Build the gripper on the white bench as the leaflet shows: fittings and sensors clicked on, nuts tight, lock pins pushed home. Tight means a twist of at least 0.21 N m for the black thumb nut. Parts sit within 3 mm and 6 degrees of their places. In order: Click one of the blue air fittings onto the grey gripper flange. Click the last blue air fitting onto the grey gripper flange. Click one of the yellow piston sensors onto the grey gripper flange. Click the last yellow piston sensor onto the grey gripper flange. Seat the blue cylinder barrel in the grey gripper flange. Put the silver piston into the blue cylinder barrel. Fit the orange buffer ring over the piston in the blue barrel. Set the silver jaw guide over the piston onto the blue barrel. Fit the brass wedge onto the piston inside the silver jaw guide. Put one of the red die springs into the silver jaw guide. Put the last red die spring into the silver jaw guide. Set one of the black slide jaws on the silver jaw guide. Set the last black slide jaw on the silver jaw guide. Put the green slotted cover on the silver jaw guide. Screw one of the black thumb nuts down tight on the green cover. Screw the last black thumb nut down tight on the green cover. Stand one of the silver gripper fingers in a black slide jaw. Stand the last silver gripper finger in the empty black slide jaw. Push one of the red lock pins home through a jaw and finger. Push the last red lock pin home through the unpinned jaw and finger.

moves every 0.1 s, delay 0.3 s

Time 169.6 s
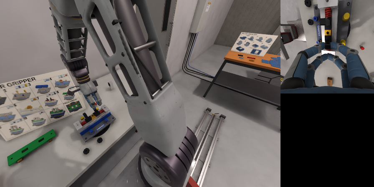C541 R434608343516597481429525566008t519490646i518514646m482506645r482496646e479485310

R498500502
R500501501501500501500
R502501499503500503500
R505501496507500507500
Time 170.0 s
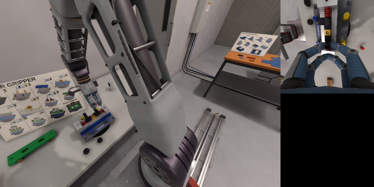C541 R434609344516597481429525566008t519490646i518514646m482506645r482496646e478485310

R507500494509500510500
R507500493509500510500
R505501495507500508500
R503500497504500505500
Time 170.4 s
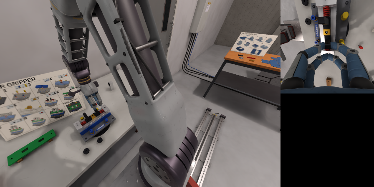C541 R435610344512598486428518567008t519490646i518514646m482506645r482496646e481483308

hold
hold
hold
hold
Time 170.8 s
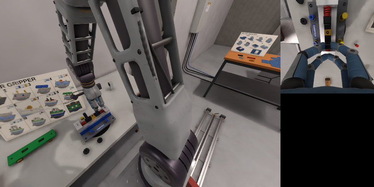C541 R437610342500600496426503568008t519490646i518514646m482506645r482496646e487479302

R500500500t500511495i500484494m500485492r500516492
Rt500499500i500499500m500499500r500501500
Ri500501500m500501500r500499500
hold
Rt500500499i500501499m500500499r500500499
Rm500500499r500500499
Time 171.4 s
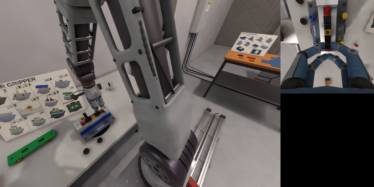C541 R437610342500600496426503568010t519488646i518515646m482507646r482495646e487479302

Rt500496500i500504500m500504500r500496500
Rt500493500i500507500m500509500r500490500
Rt500493501i500506501m500509501r500489501
Rt500497501i500503501m500507501
R500493500t500498501i500502501m500505501r500494501
R500481500t500496500i500505500m500507500r500493500
